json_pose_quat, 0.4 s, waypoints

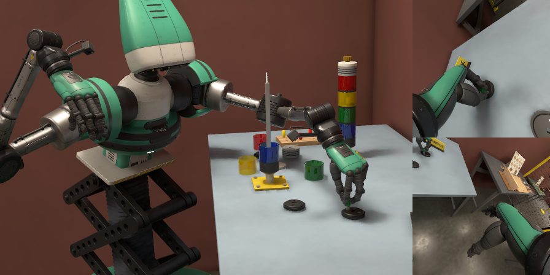R 379 -400 280, 0 0 -100, 100 0 0, 96, tips 15 -12 123, 21 106 124, 4 106 125, -13 107 122, -28 104 102. L 764 80 45, 4 6 -100, -95 32 -1, 3, tips 15 -36 124, 23 -51 126, 6 -57 125, -10 -43 56, -22 -42 51. Base. Camera 1412 -1075 580, -67 69 -27, 72 69 -6
{"right": {"position": [0.379, -0.400, 0.280], "rotation": [0.002, -0.707, -0.707, 0.001], "gripper": 0.096, "thumb": [0.015, -0.012, 0.123], "index": [0.021, 0.106, 0.124], "middle": [0.004, 0.106, 0.125], "ring": [-0.013, 0.107, 0.122], "little": [-0.028, 0.104, 0.102]}, "left": {"position": [0.764, 0.080, 0.045], "rotation": [0.032, -0.583, 0.812, 0.015], "gripper": 0.003, "thumb": [0.015, -0.036, 0.124], "index": [0.023, -0.051, 0.126], "middle": [0.006, -0.057, 0.125], "ring": [-0.010, -0.043, 0.056], "little": [-0.022, -0.042, 0.051]}, "base": [0.000, 0.000, 0.000]}

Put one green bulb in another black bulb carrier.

{"left": {"position": [0.764, 0.080, 0.043], "gripper": 0.000, "thumb": [0.014, -0.040, 0.123], "index": [0.023, -0.049, 0.125], "middle": [0.006, -0.053, 0.123], "ring": [-0.010, -0.042, 0.058], "little": [-0.021, -0.041, 0.052]}}
